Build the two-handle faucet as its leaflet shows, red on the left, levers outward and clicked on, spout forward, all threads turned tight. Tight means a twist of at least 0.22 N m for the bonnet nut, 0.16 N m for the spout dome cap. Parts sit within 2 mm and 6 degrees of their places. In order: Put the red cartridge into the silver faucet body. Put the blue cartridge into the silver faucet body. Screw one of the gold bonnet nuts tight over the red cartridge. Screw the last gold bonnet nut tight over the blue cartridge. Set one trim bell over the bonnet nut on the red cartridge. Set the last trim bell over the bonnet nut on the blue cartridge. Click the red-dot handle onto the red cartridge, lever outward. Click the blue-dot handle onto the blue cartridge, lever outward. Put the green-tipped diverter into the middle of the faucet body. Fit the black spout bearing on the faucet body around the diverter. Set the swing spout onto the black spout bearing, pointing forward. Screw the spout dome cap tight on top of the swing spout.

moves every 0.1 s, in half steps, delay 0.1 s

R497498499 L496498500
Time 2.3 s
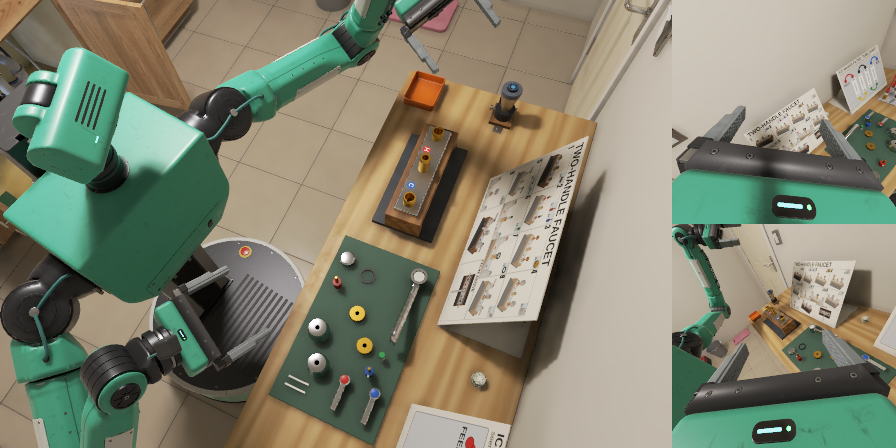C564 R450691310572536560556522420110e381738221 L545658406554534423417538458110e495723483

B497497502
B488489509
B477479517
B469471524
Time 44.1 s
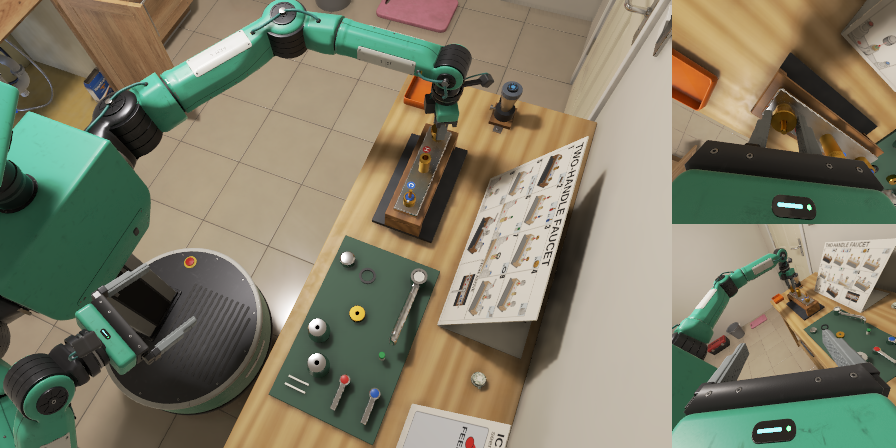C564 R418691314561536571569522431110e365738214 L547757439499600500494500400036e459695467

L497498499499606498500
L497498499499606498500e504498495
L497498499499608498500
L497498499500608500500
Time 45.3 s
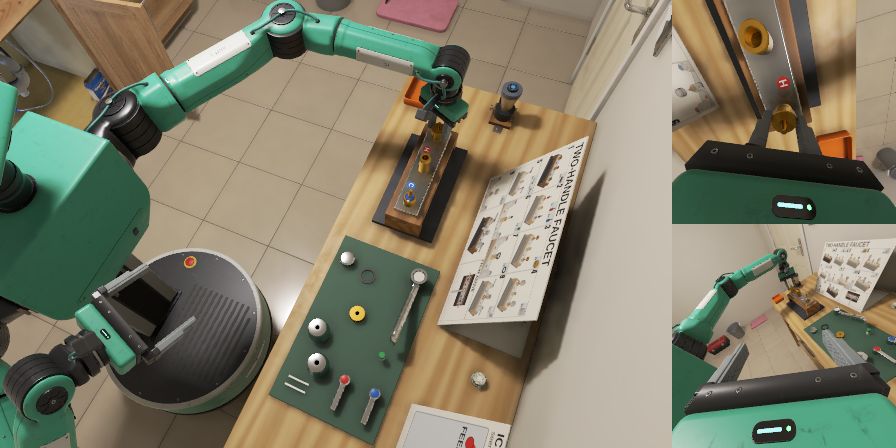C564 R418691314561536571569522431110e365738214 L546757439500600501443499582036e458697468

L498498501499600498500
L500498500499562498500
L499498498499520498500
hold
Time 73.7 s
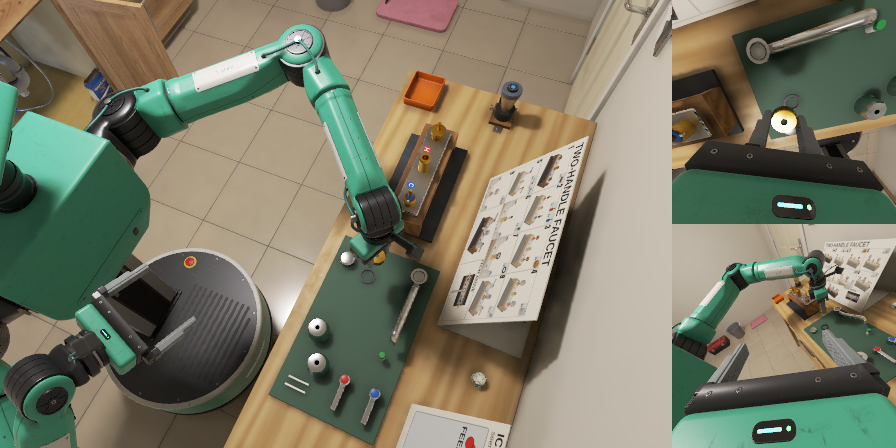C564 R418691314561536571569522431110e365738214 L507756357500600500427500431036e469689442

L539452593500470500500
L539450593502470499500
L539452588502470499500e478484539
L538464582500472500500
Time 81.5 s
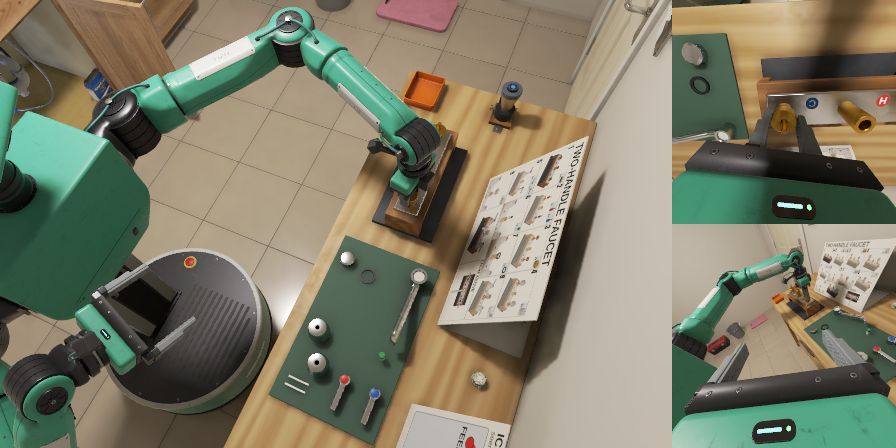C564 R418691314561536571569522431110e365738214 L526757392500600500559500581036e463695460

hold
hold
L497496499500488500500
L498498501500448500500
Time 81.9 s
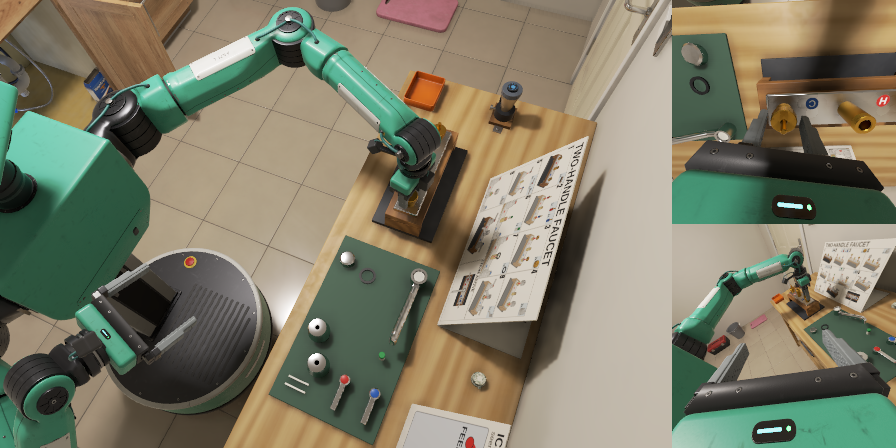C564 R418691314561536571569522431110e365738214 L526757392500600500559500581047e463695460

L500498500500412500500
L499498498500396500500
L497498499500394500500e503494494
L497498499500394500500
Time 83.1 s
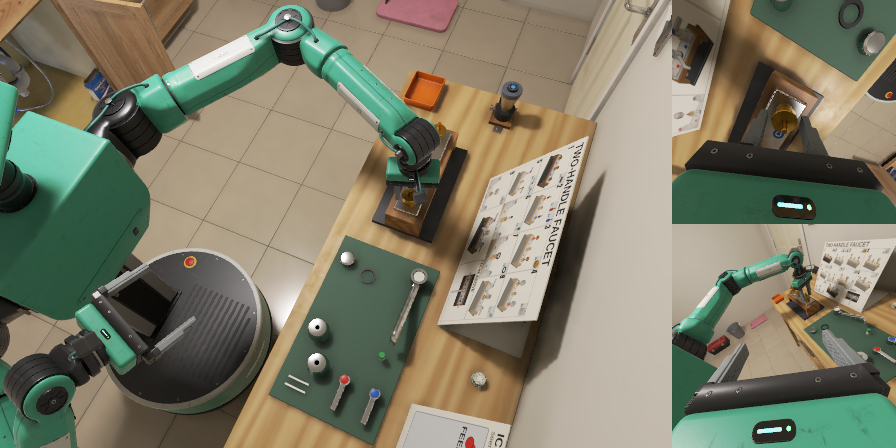C564 R418691314561536571569522431110e365738214 L526757392500600500400500500047e463693460

L497498499500394500500
L498498501500394500500
L498498501500394500500
L498498501500394500500e502492495
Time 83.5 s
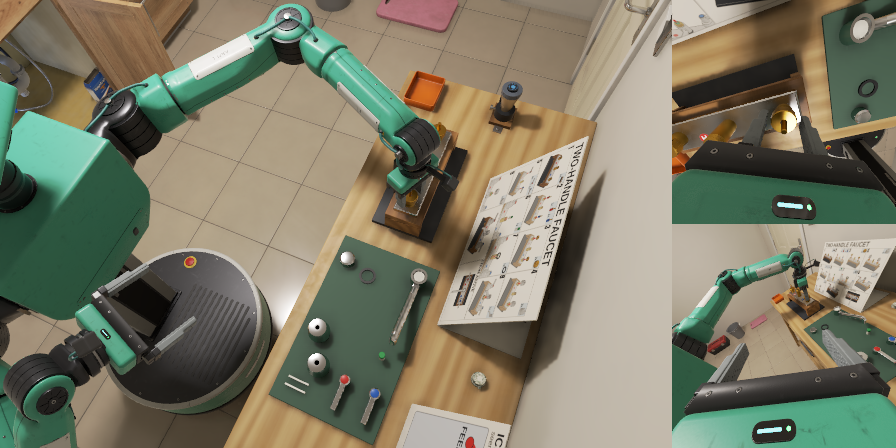C564 R418691314561536571569522431110e365738214 L526757392500600500431500428047e463693460

L497498499500394500500
L497496499500394500500
L497498499500392500500
L497498499498394501500e502492495
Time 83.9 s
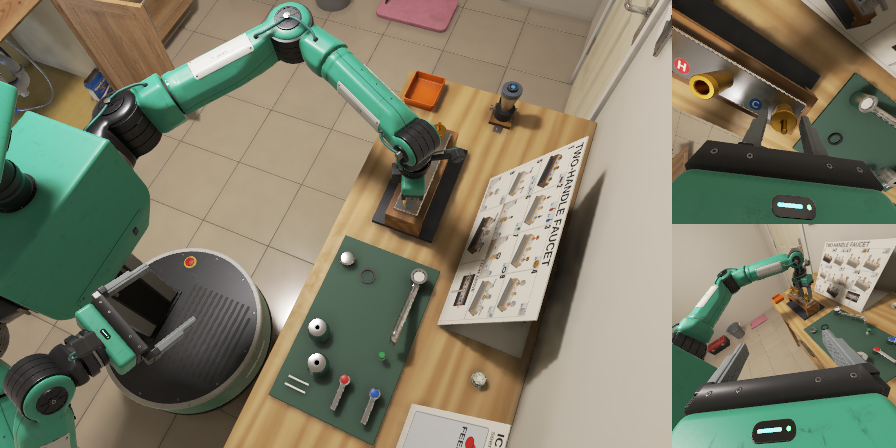C564 R418691314561536571569522431110e365738214 L526757392500600501505501400047e463692459

L497498499498396501500
L498496501500394500500
L497498499501394502500
L497498499501394502500
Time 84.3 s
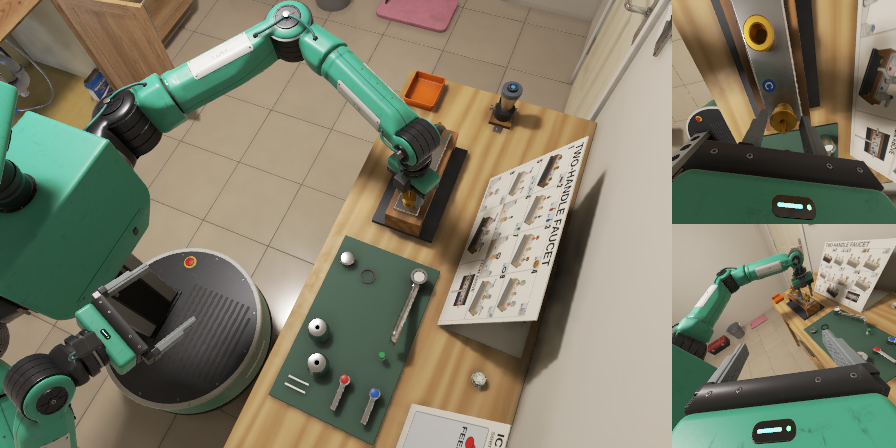C564 R418691314561536571569522431110e365738214 L526757392500600500576500435047e463691459

L497498499500396500500e504492491
L498498501500394500500
L497496499500404500500
L497498499500444500500
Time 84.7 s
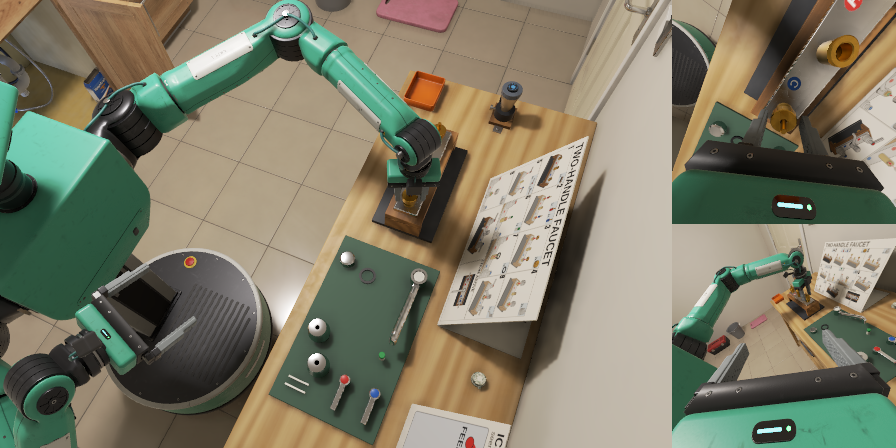C564 R418691314561536571569522431110e365738214 L526757392500600500599500511047e463689459

L498498501500482500500
hold
L497498499500500500460
L497496499500500500460
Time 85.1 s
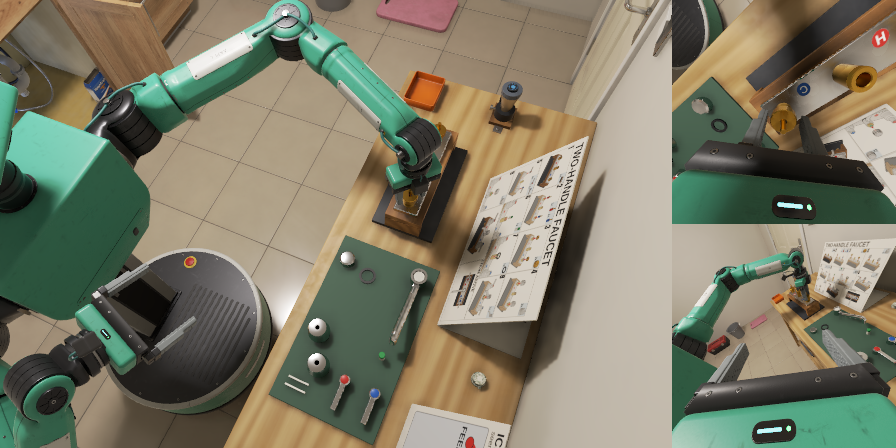C564 R418691314561536571569522431110e365738214 L526757392500600500593500536047e463689459

L497496499500500500460
L498496501500500500490
L498496501500512500490
L498496501500550500490
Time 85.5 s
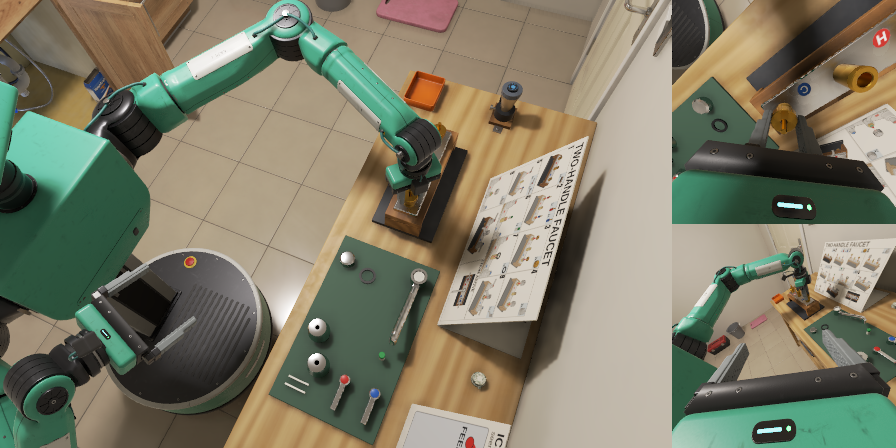C564 R418691314561536571569522431110e365738214 L526757392499600500593501536036e463689459

L498496501500588500500
L498496501499602498500e503502496
L498496501499604498500
L498496501501606497500
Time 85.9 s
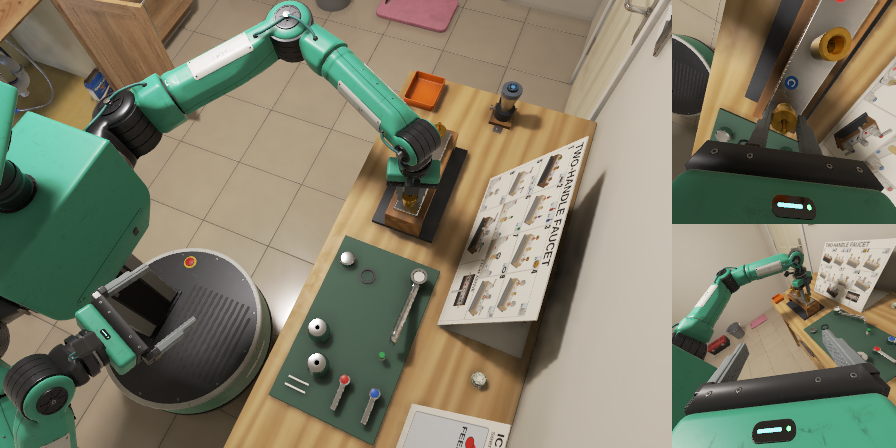C564 R418691314561536571569522431110e365738214 L526757392499600500598501480036e463690459

L498496501501606497500
L500496500499606498500e503502496
L500496500499606498500
L500496500499608498500
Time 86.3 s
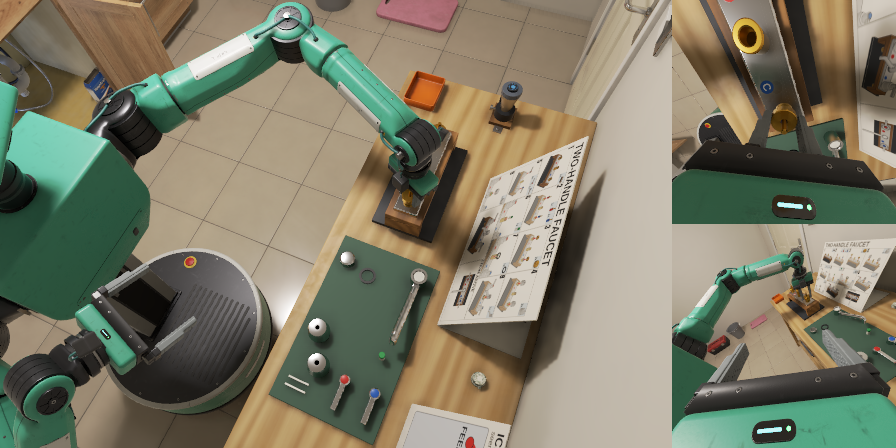C564 R418691314561536571569522431110e365738214 L526757392499600501553501415036e463691459

L500496500499606498500
L500496500499604498500
L500496500499606498500e501498497
L500496500499606498500
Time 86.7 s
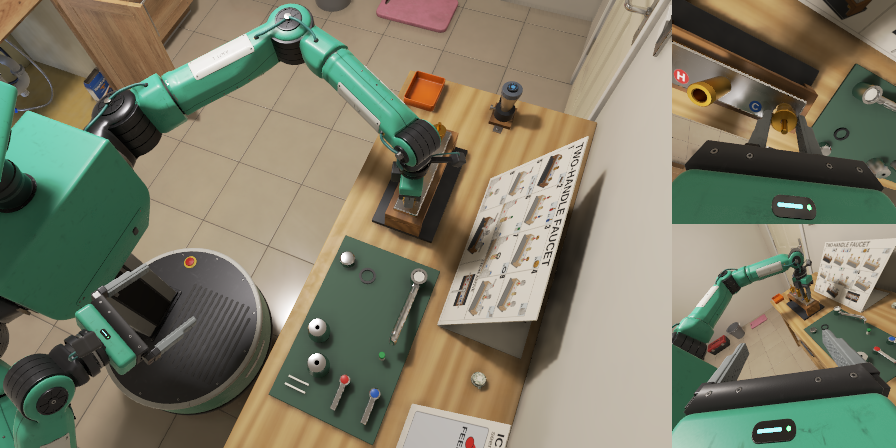C564 R418691314561536571569522431110e364738214 L526757392499600501474501403036e463693459

L500496500497608499500
L499496498497606499500
L499496498499606498500
L499496498499606498500e503502496
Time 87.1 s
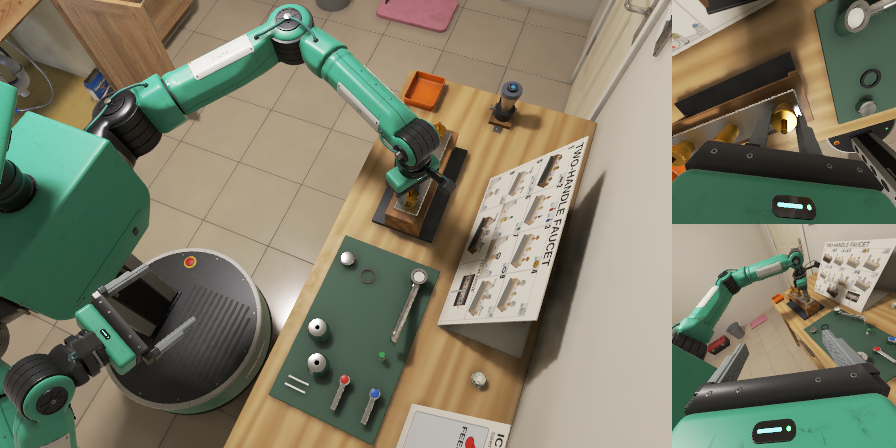C564 R418691314561536571569522431110e365738214 L526757392500600501412500452036e463693460

L499496498499606498500
L499496498499606498500
L499496498500606500500
L499496498499606498500e501500497
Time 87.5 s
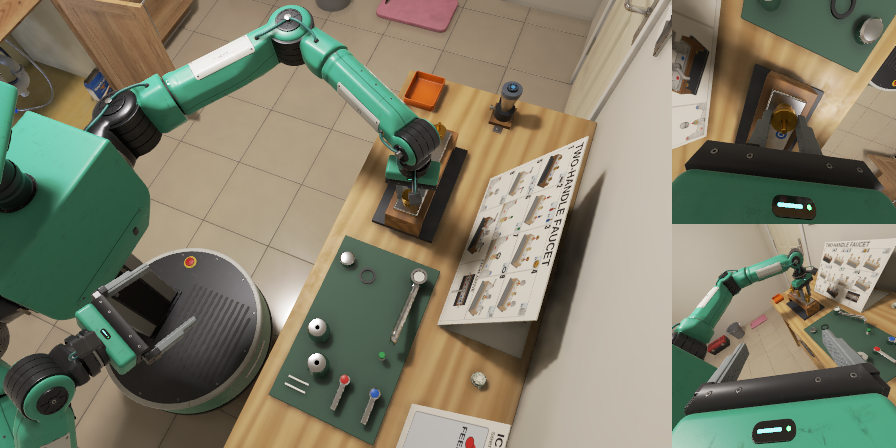C564 R418691314561536571569522431110e365738214 L526757392500600500405500531036e463694460

L499496498499606498500
L497496499499604498500
L497496499499606498500
L497496499499608498500
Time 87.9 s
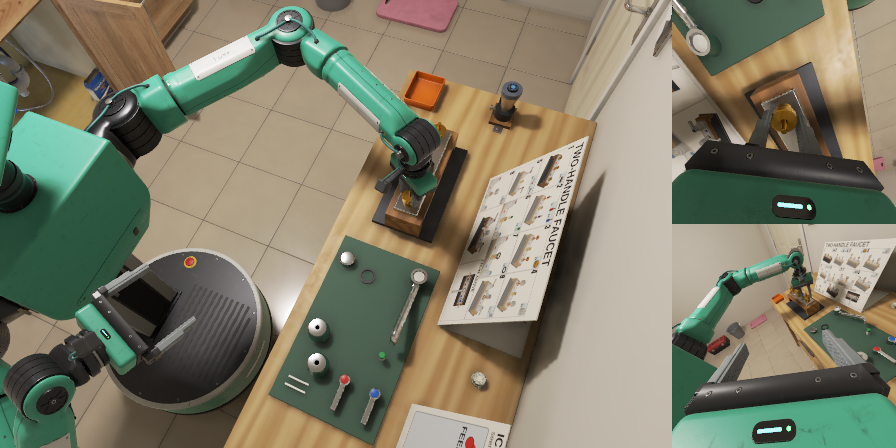C564 R418691314561536571569522431110e365738214 L526757392500600500457500590036e463695460

L497496499499608498500e505500493
L497496499499606498500
L497496499499596498500
L497496499500556500500
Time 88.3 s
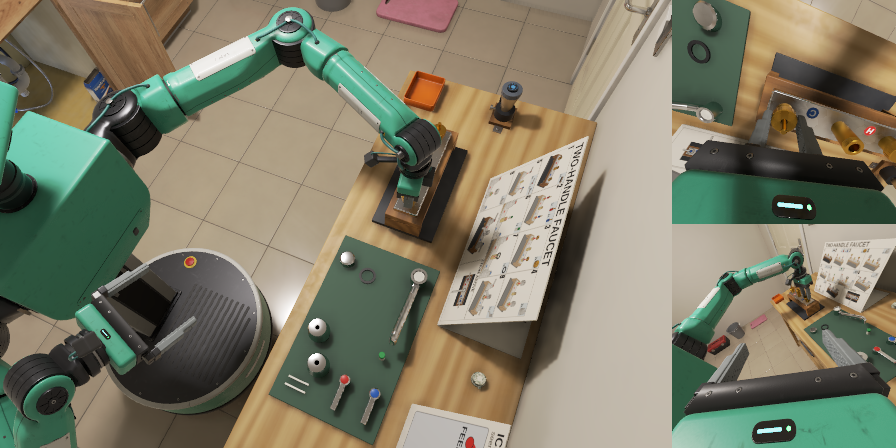C564 R418691314561536571569522431110e365738214 L526758392500600500536500593036e463696460

L498496501500518500500
hold
hold
L498496501500500500511
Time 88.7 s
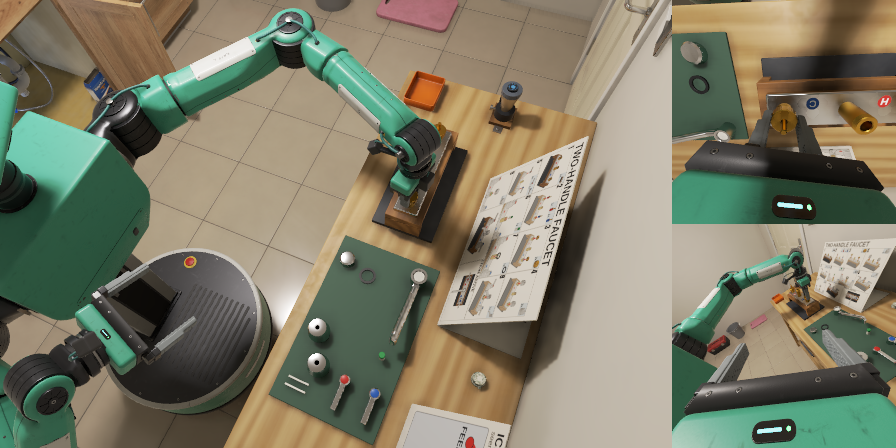C564 R418691314561536571569522431110e365738214 L526758392500600500559500581036e463696460

hold
hold
hold
L497498499500488500500
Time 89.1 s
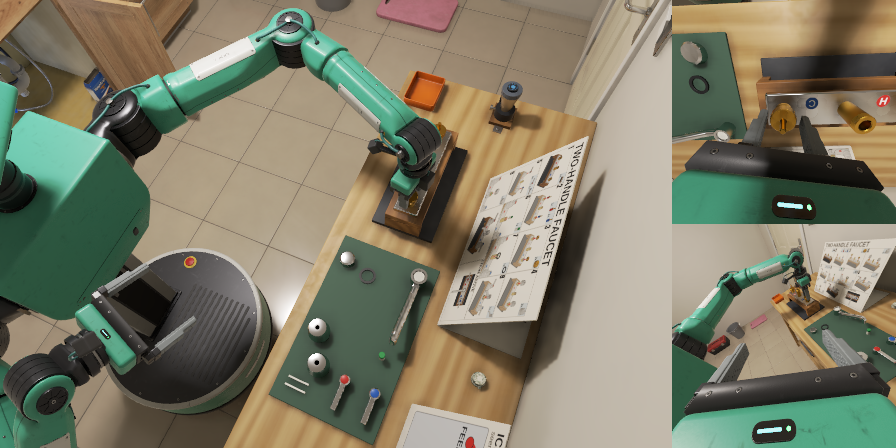C564 R418691314561536571569522431110e365738214 L526757392500600500559500581047e463696460

L497498499500450500500
L497498499500412500500e503494494
L497498499500396500500
L497498499500394500500
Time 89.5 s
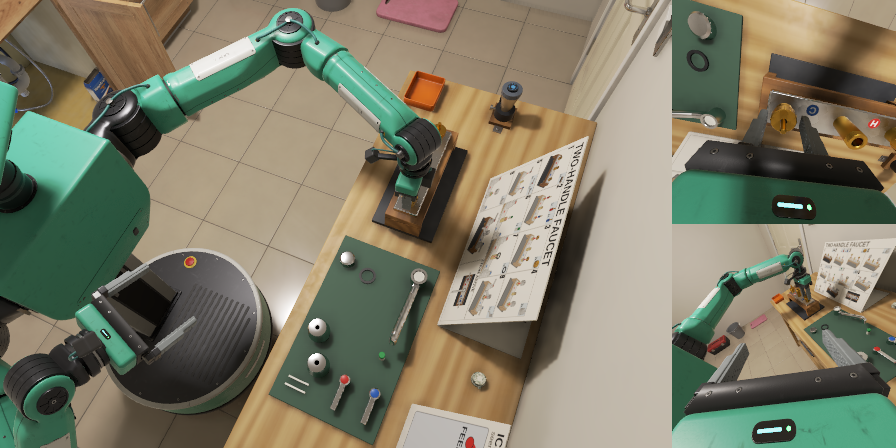C564 R418691314561536571569522431110e365738214 L526757392500600500526500597047e463696460

L497498499500394500500
L497498499500394500500e502492495
L497498499498394501500
L497496499498392501500
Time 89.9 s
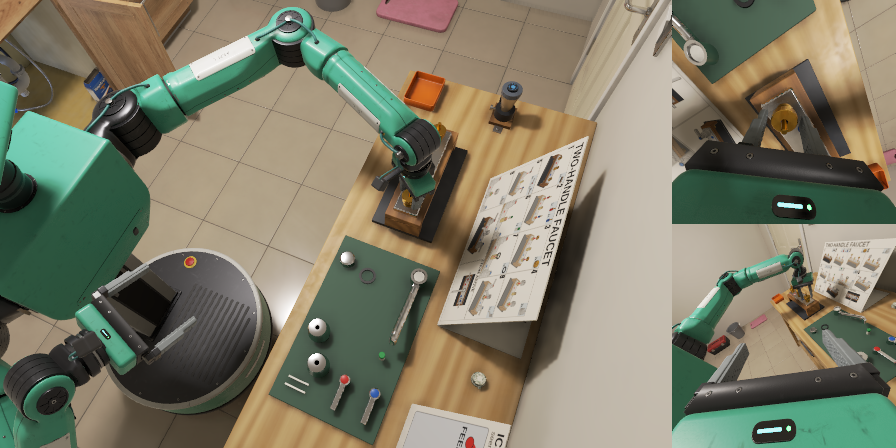C564 R418691314561536571569522431110e365738214 L526758392500600500448500586047e463695460

L498496501500392500500
L498498501500394500500
L497498499500396500500e503494494
L497498499500394500500
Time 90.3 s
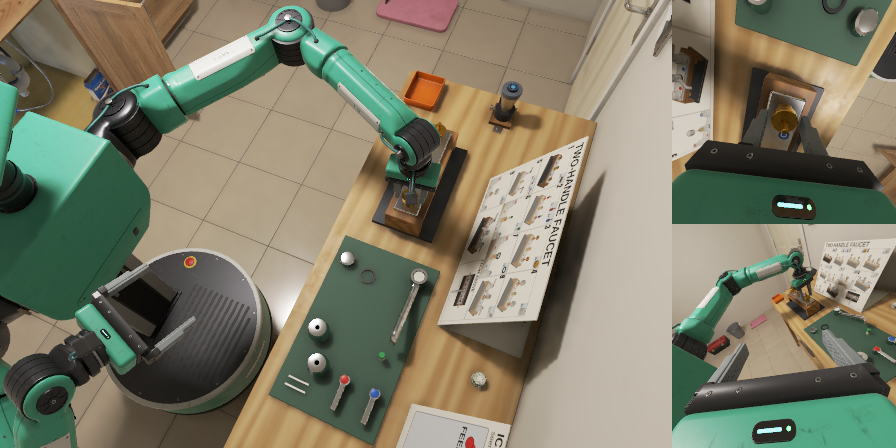C564 R418691314561536571569522431110e365738214 L526757392500600500402500521047e463694460

L497496499500394500500
L498498501500394500500
L498498501500396500500e503496494
L497498499500394500500
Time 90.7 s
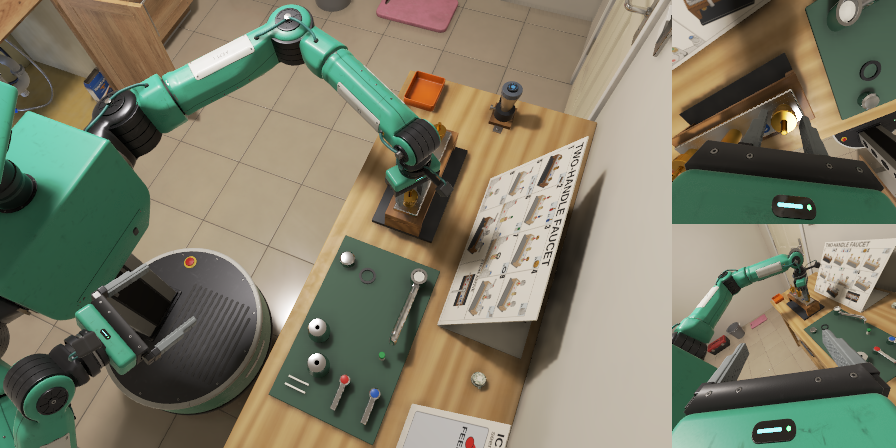C564 R418691314561536571569522431110e365738214 L526757392500600500418500443047e463694460

L497496499500394500500
L497498499500394500500e502494495
L497498499500392500500
L497496499500394500500
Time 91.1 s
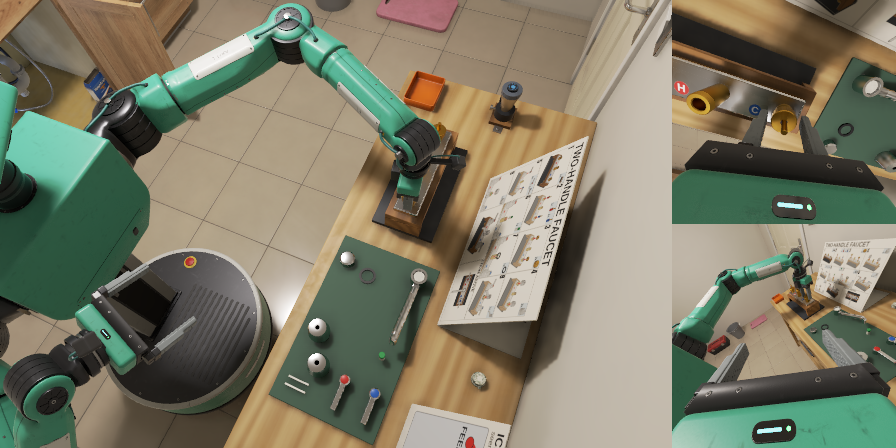C564 R418691314561536571569522431110e365738214 L526757392500600500485500401047e463692460

L498496501500394500500
L498498501500394500500e504492491
L497498499498394501500
L497496499500396500500
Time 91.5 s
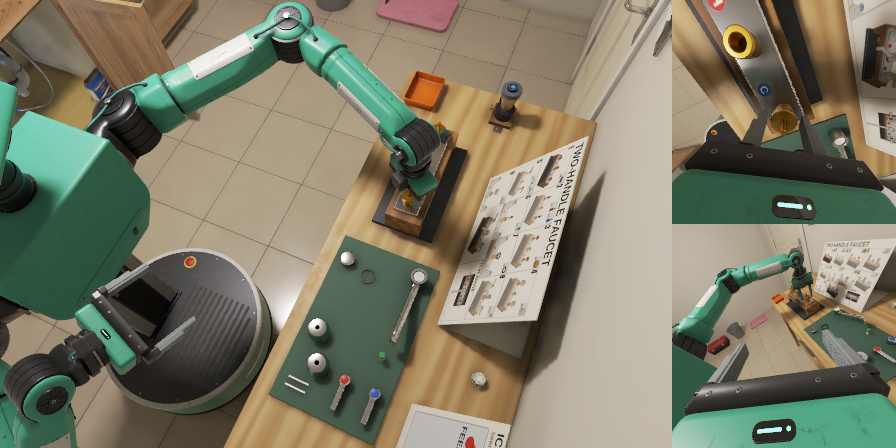C564 R418691314561536571569522431110e365738214 L526758392500600501562500422047e463691459

L496498502501394502500
L497498499500392500500e504492491
L497498499500394500500
L497496499500404500500
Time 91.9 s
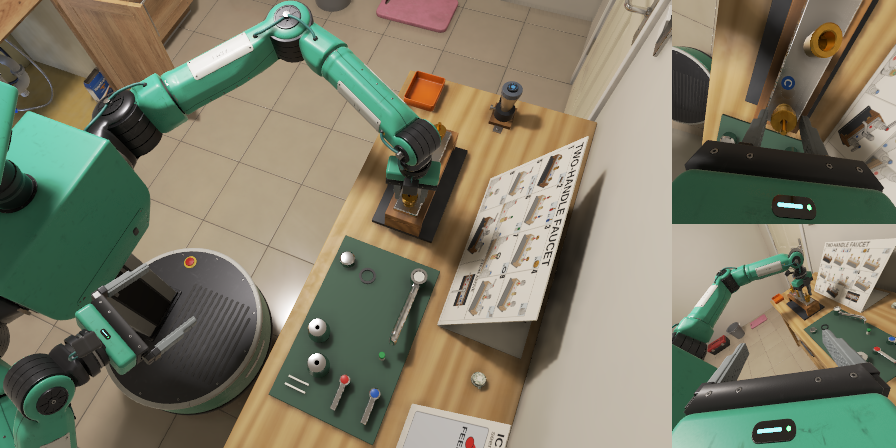C564 R418691314561536571569522431110e365738214 L526758392500600500600500490047e463690459

L498498501500444500500
L498498501500482500500
hold
L497498499500500500460
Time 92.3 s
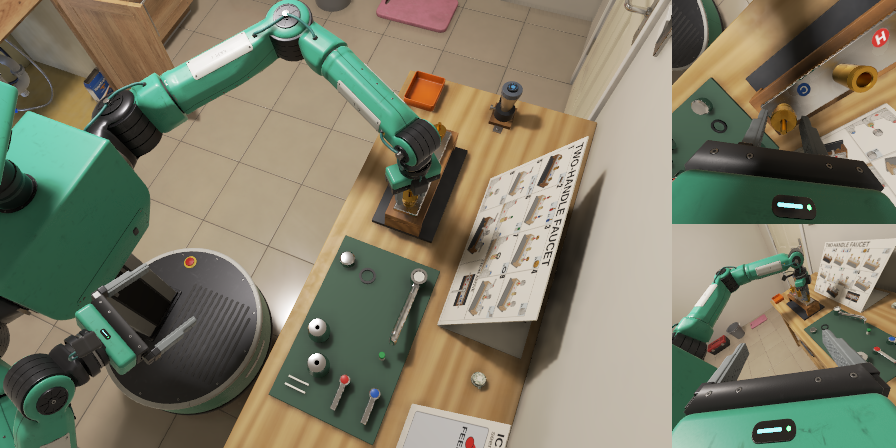C564 R418691314561536571569522431110e365738214 L526757392500600500593500535047e463689459

L497498499500500500460
L497498499500500500464
hold
L497498499500512500500
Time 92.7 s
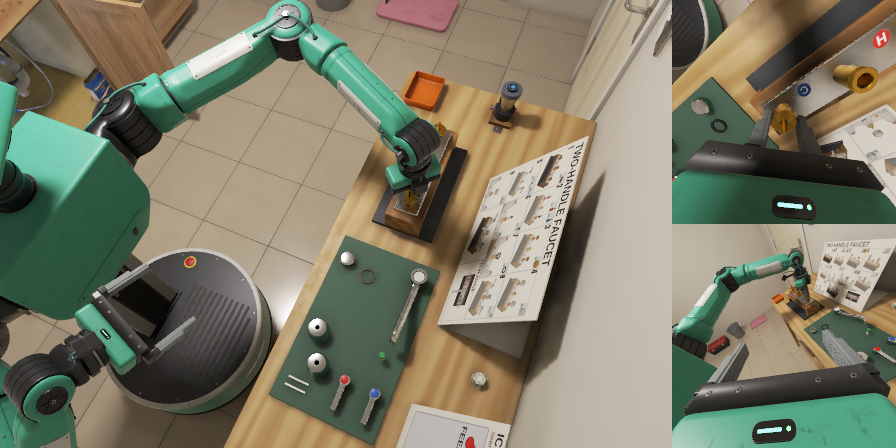C564 R418691314561536571569522431110e365738214 L526757392500600500593500536036e463689459

L497498499500550500500
L497498499500588500500
L497498499500602500500e501500497
L497498499500606500500
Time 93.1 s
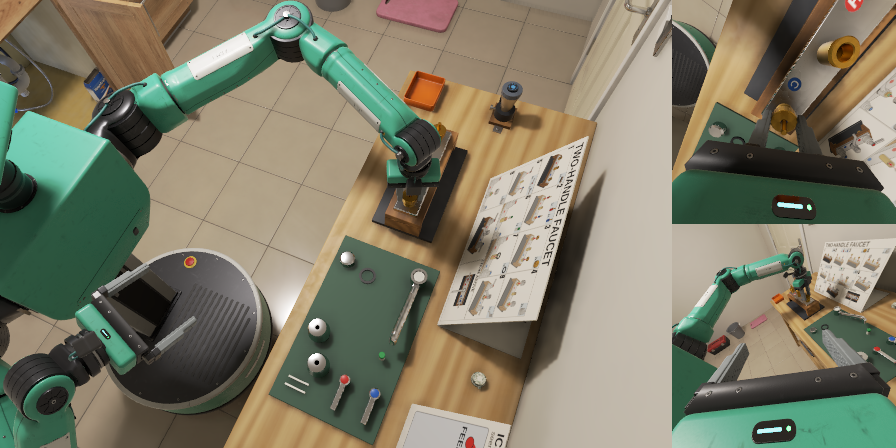C564 R418691314561536571569522431110e365738214 L526757392500600501599500490036e463690459

L497498499500606500500
L497498499499606498500
L497498499499606498500
L498498501499608498500e503502496
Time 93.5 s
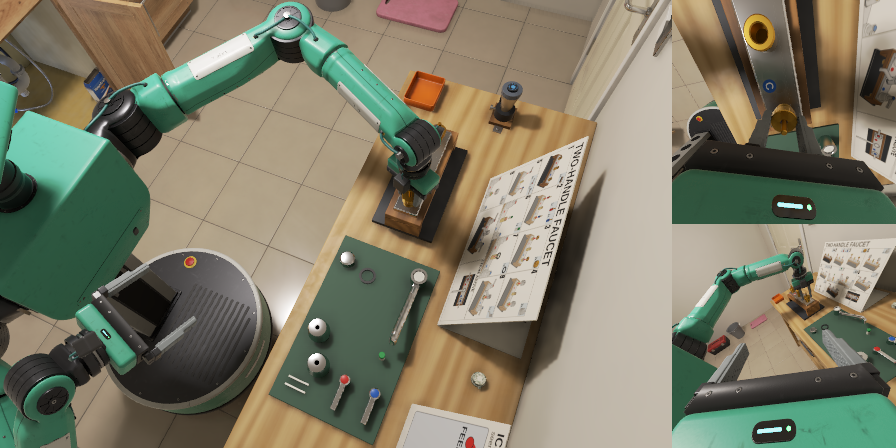C564 R418691314561536571569522431110e365738214 L526757392500600501561501421036e463691459

L499498498499606498500
L499498498499606498500
L499498498499606498500
L499498498499606498500
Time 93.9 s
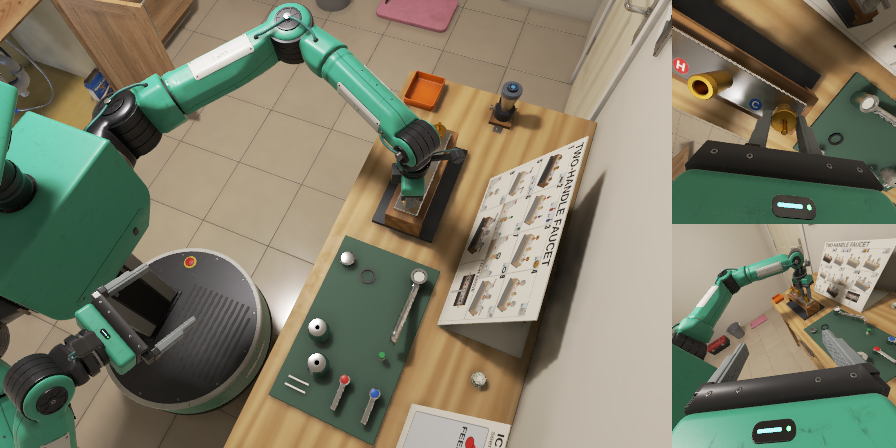C564 R418691314561536571569522431110e365738214 L526758392500600501485501401036e463692459

L497498499499606498500e500502500
L497498499499606498500
L497498499500606500500
L499498498500606500500
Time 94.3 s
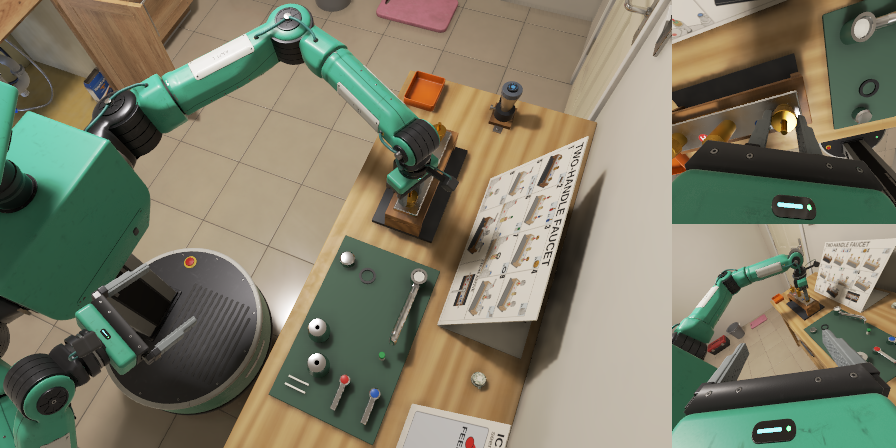C564 R418691314561536571569522431110e365738214 L526758392500600500418500443036e462693460

L499498498500608500500e501502497
L497498499500606500500
L497498499499606498500
L497498499499606498500
